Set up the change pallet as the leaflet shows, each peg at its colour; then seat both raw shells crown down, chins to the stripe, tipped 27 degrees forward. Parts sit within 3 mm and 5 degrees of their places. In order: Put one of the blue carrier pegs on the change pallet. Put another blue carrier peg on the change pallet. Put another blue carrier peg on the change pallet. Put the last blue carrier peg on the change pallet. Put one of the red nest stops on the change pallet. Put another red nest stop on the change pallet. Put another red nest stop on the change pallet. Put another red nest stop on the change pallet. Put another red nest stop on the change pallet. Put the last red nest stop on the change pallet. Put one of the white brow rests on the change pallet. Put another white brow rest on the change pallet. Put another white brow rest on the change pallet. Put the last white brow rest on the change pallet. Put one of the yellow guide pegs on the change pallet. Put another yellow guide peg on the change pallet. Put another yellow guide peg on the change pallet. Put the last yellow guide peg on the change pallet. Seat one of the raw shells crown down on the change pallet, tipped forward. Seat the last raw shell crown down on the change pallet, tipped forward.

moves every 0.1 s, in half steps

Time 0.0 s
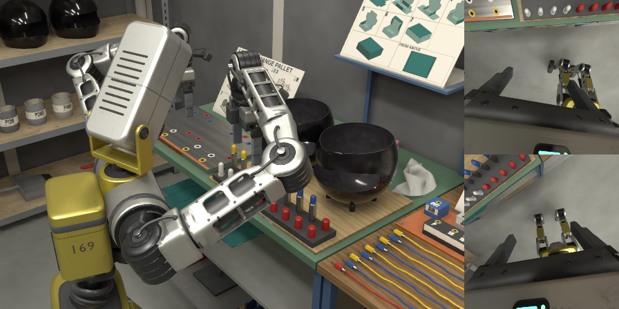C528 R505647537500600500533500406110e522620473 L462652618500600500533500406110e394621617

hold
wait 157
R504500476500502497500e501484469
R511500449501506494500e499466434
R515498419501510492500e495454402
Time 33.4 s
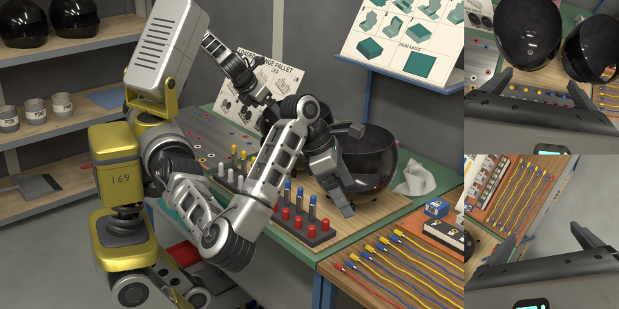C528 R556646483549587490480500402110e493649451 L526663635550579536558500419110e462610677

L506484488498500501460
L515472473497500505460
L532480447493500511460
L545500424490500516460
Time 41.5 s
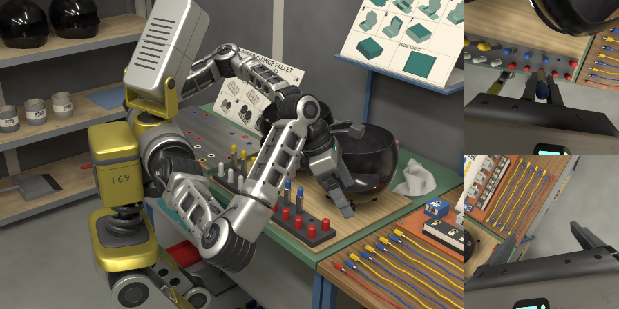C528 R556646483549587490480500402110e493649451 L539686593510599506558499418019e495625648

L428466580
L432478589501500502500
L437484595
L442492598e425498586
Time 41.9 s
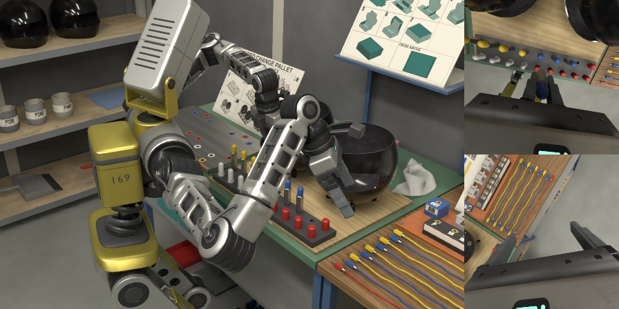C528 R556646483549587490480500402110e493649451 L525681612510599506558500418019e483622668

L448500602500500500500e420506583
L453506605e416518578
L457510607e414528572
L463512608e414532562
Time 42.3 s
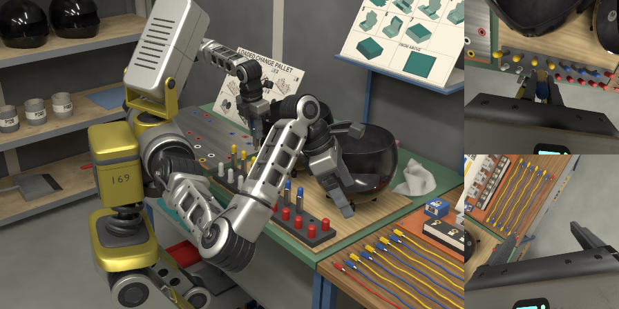C528 R556646483549587490480500402110e493649451 L515682635510599506558499418019e465625685

L468516609e415538554
L474520609e415536544
L477522610
L482522610
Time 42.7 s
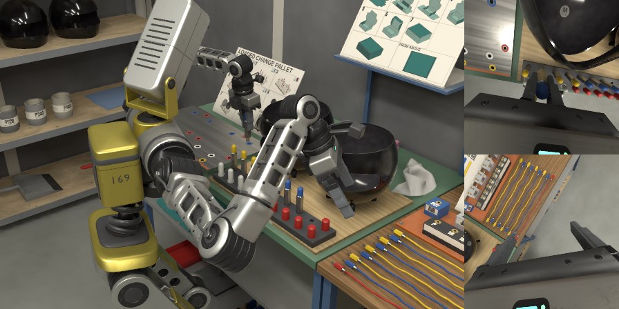C528 R556646483549587490480500402110e493649451 L510687658510599506558499418019e447633695

L487528610
L491532609
L495532608
L500534607501498502500
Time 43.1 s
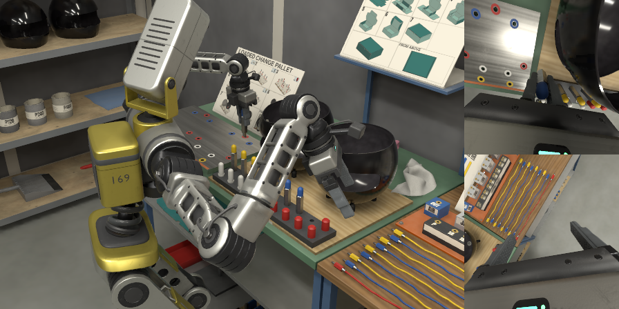C528 R556646483549587490480500402110e493649451 L508693682510599506558499418019e434642699

L504540606
L509544605e491512502
L512548603e506506501
L517554593
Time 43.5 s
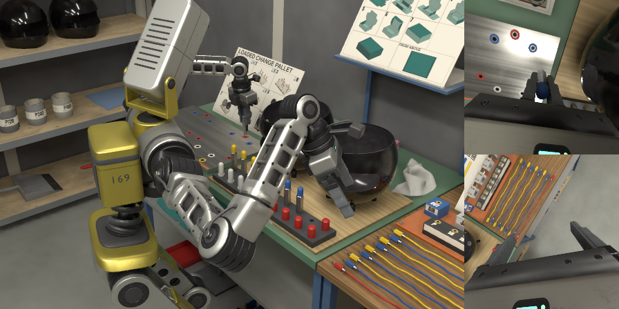C528 R556646483549587490480500402110e493649451 L510703704509599506558500419019e433645699

L520562584500498500500
L517558560
L513548533
L509526511
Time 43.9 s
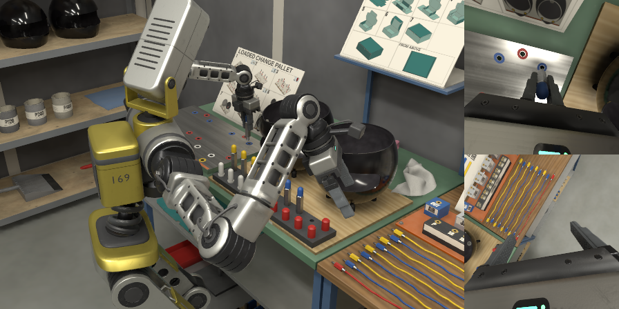C528 R556646483549587490480500402110e493649451 L513715715508599506559500419019e438648699

L504508502
hold
hold
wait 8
L504508499
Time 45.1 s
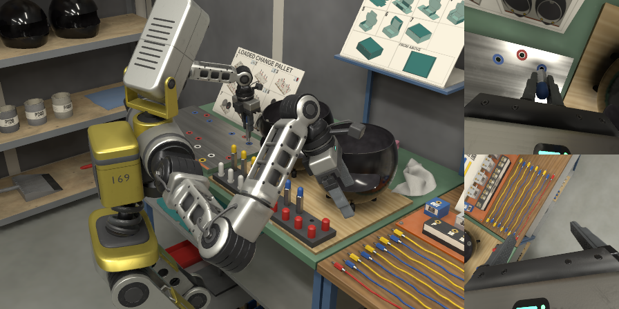C528 R556646483549587490480500402110e493649451 L513715715509599506559500419019e438648699

L507516499
L506520501
L500520500
L500524500
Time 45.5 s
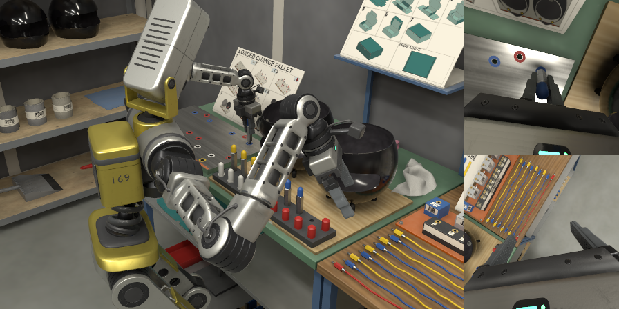C528 R556646483549587490480500402110e493649451 L514719715508599506559500419019e440649699

L500528500
L500518500
hold
hold
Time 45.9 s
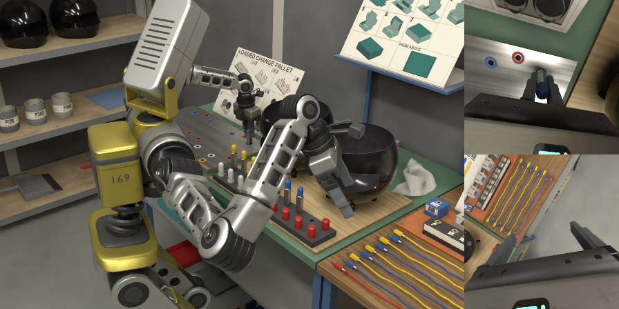C528 R556646483549587490480500402110e493649451 L514722715509599506559500419019e440650699

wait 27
L500504500500500500517
hold
hold
hold
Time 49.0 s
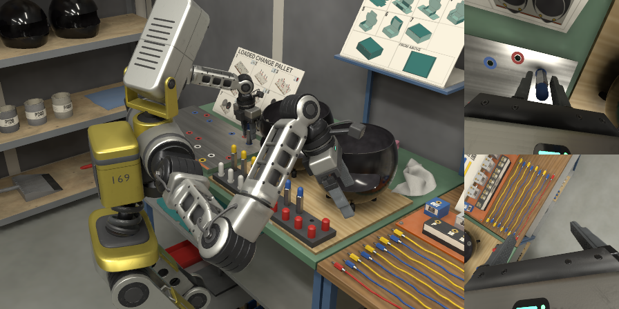C528 R556646483549587490480500402110e493649451 L514723715509599506559500419036e441650699

hold
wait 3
L500476500
L500448500
L500418497e489470499
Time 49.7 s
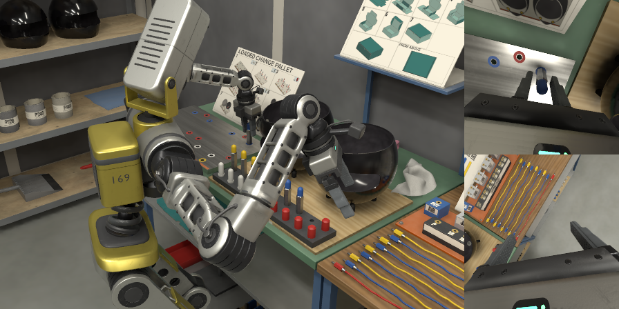C528 R556646483549587490480500402110e493649451 L514718715509599506559500419036e440649699

L498400494
L494390489
L492390486500500500500
L491392476502500499500
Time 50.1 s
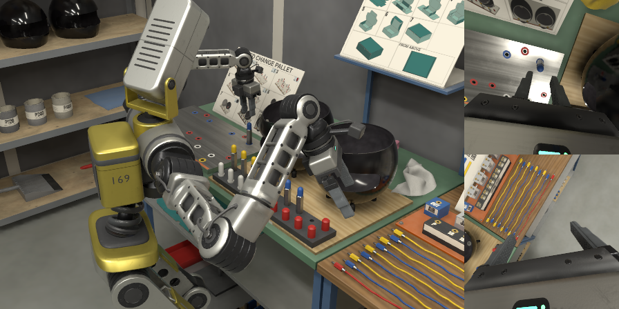C528 R556646483549587490480500402110e494649451 L513695713509599506559500419036e436643698

L493394465
L495402451503500498500
L501412436503502495500e498468494
L505430419503502495500
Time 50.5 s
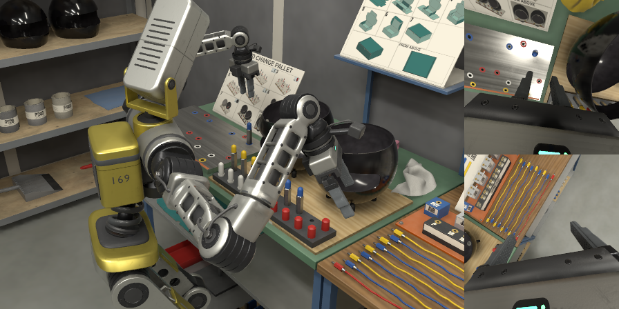C528 R556646483549587490480500402110e493649451 L512674703512599508559500419036e435637698

L510448406503500495500
L518468397503500495500
L523484393503500495500
L527498392503500495500e542470485
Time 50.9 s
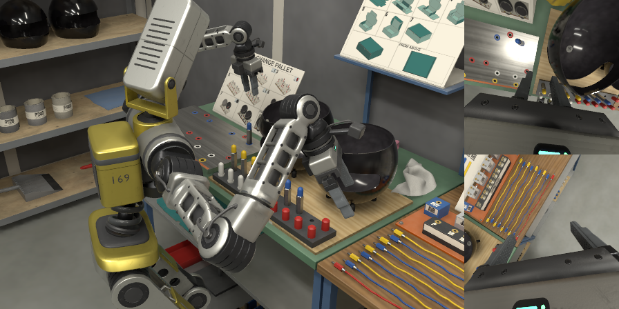C528 R556646483549587490480500402110e493649451 L515666682516598512559500419036e440632696

L530506393503500495500e548466480
L534512394503500495500
L537518395502500493500
L538522396502502493500
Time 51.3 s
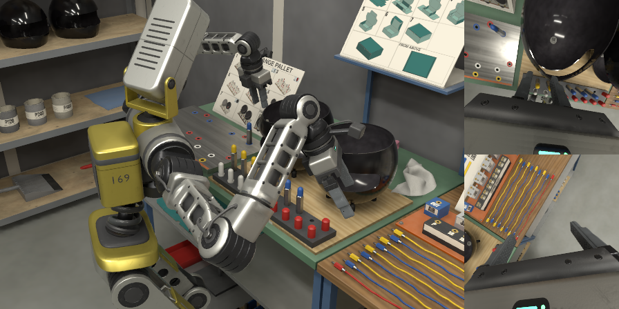C528 R556646483549587490480500402110e493649451 L522668659520597515559500419036e452626691

L538526399503502495500
L541530400503500495500e575478454
L541532400502500493500e576480445
L540532402502500493500e574486439
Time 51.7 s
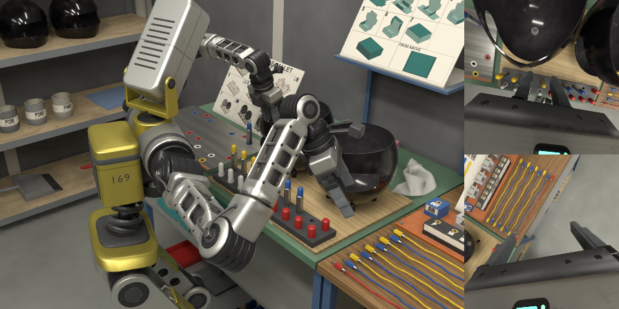C528 R556646483549587490480500402110e493649451 L530674637524595518559500419036e468621681

L542536404503500495500e575494434
L542540404503500495500e576500428
L542542404502500493500e572506423
L540544405502502493500e565512418
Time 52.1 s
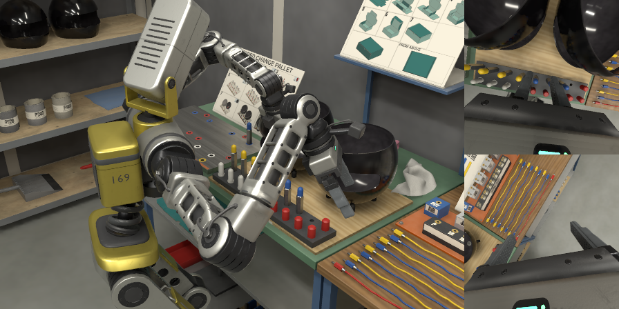C528 R556646483549587490480500402110e493649451 L539683616528594521559500419036e485621665

L538548409505502493500
L537556415505500493500
L532562421503500495500
L521558446502500496500
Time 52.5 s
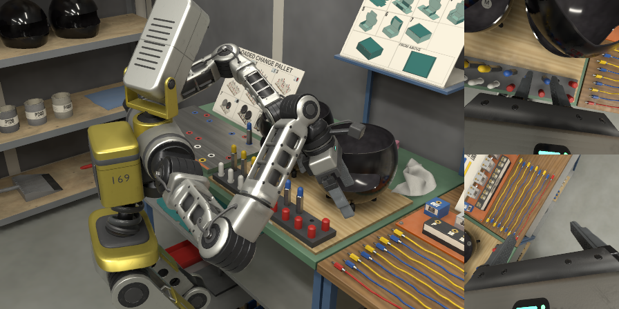C528 R556646483549587490480500402110e493649451 L546695597531592524559501419036e496627646

L511548471
L505528491
hold
hold
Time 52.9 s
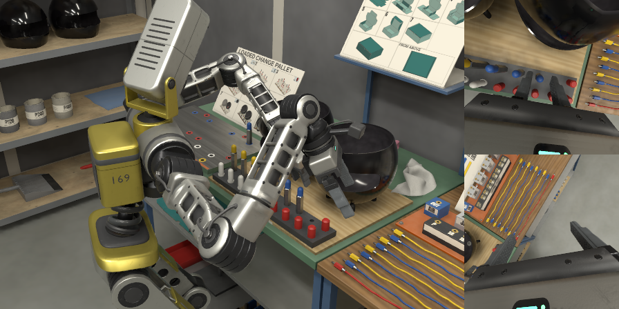C528 R556646483549587490480500402110e493649451 L548701593532592524559500419036e499631642

hold
hold
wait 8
L500528500e503508498
L500558503e508520494
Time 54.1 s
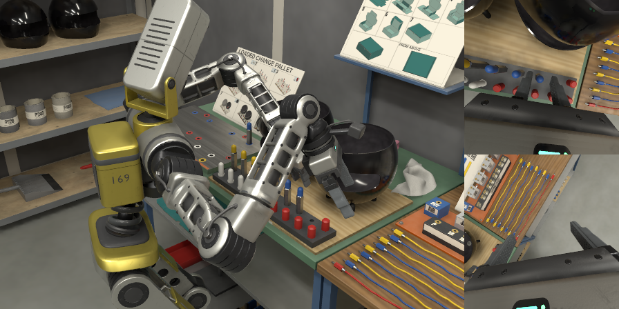C528 R556646483549587490480500402110e493649451 L548703593533591524559500419036e499631642

L500576503
L500574500
L499558498
L500536500
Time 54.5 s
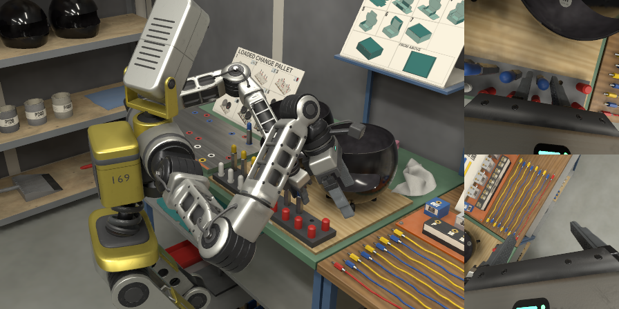C528 R556646483549587490480500402110e493649451 L548718594532592524559500419036e502639640

L500516500
hold
hold
hold
L500500500
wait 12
L500500500500500500464
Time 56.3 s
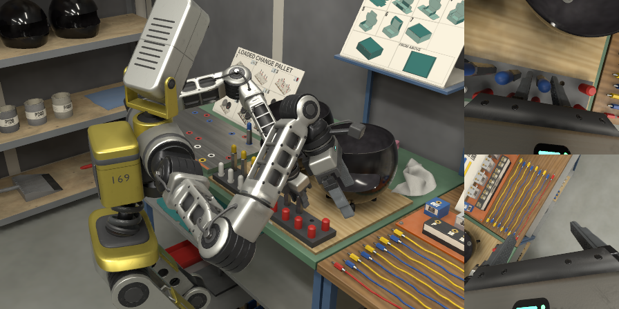C528 R556646483549587490480500402110e493649451 L548720594532592524559500419036e502640640

hold
hold
hold
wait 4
L500474500
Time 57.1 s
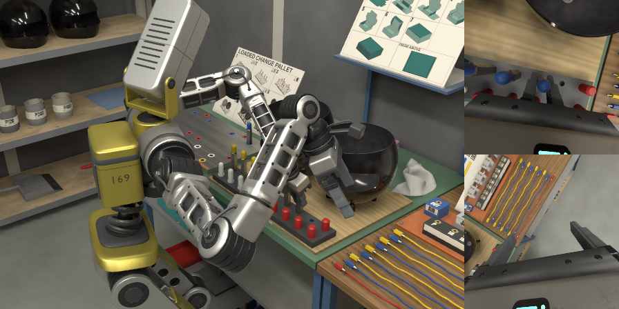C528 R556646483549587490480500402110e493649451 L548720594532592524559500419019e502640640

L498446501
L495418504e484450515
L490404510e478440520
L480398523
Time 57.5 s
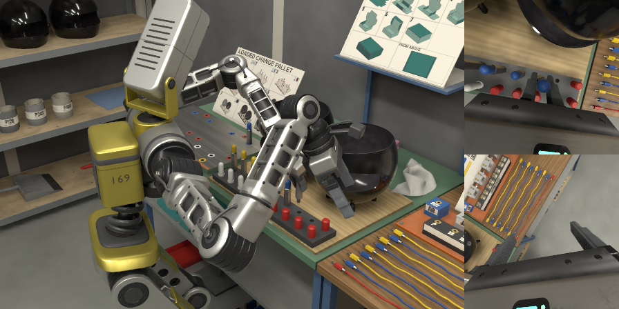C528 R556646483549587490480500402110e493649451 L547704595533591524559500419019e499631643

L468402537
L455416553500500500500
L448428566
L445442579e438464577
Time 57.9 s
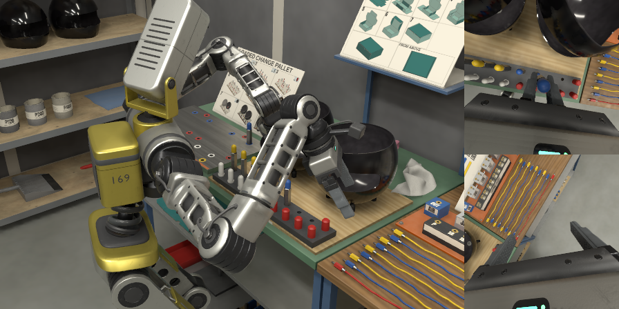C528 R556646483549587490480500402110e493649451 L540688603533591523558499419019e490621656

L443456586e430474580
L442468591e425486582
L442476594e419500581
L444484597e412510579
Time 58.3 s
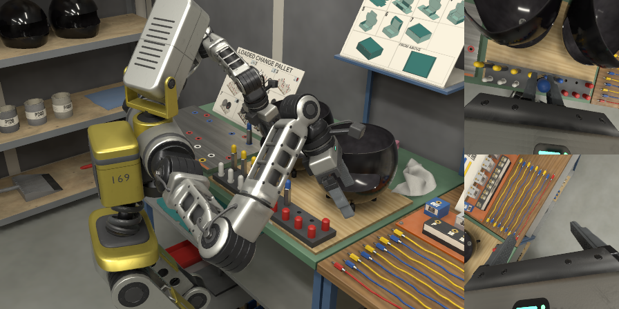C528 R556646483549587490480500402110e493649451 L526678624533591523558499419019e473617674

L445490599
L447494600
L447498600
L448502602
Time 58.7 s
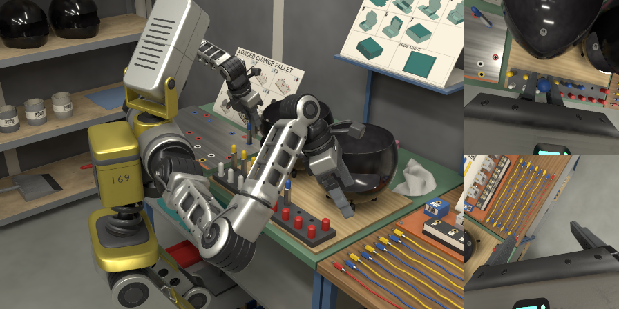C528 R556646483549587490480500402110e493649451 L515676645533591523558499419019e452624690

L451506602e391552545
L453508603e389554534
L453510603
L455512604
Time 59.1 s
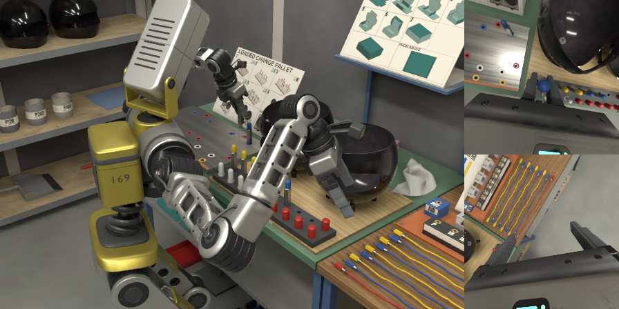C528 R556646483549587490480500402110e493649451 L506677665533592523558499419019e429637698

L457514605
L459516603
L459518603
L460520605
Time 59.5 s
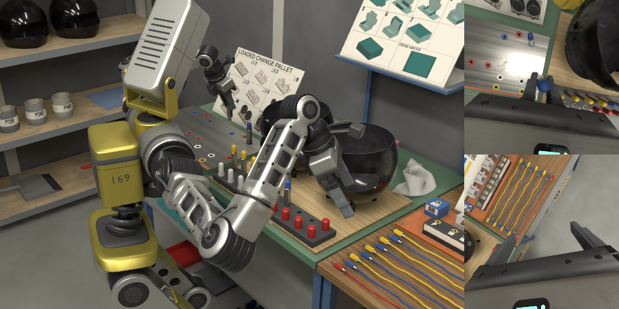C528 R556646483549587490480500402110e493649451 L496681690533592523558499419019e411651697

L462522604502500499500
L465522604
L465524604e470530485
L466528606e481526489
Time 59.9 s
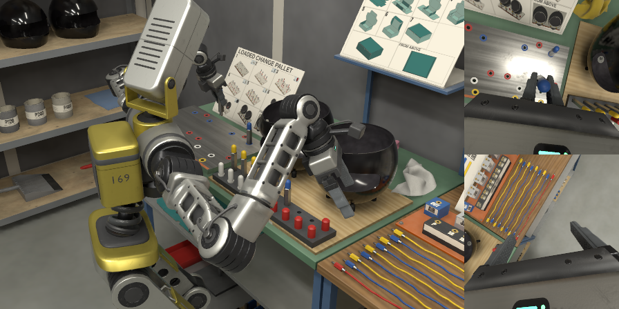C528 R556646483549587490480500402110e493649451 L488686712533591523558499419019e401659693

L469530603
L471532602
L472532603
L475536604
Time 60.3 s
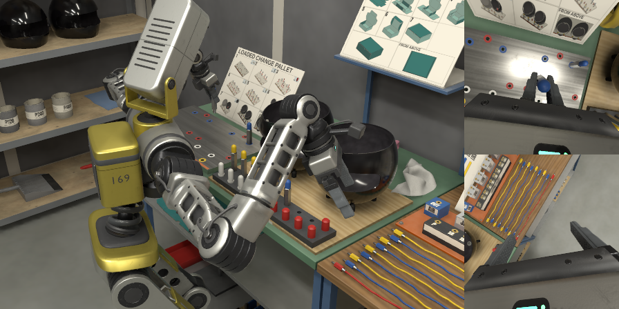C528 R556646483549587490480500402110e493649451 L481693734533591523558499419019e399661692

L478538601
L479542600
L484548599
L487554594
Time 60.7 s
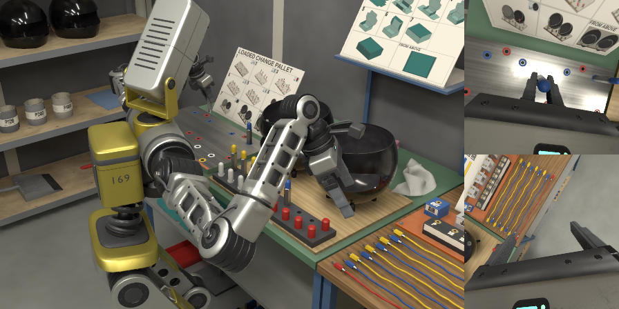C528 R556646483549587490480500402110e493649451 L477703756533591523558499419019e405656695

L491558586
L495554562
L500544538
L502526516
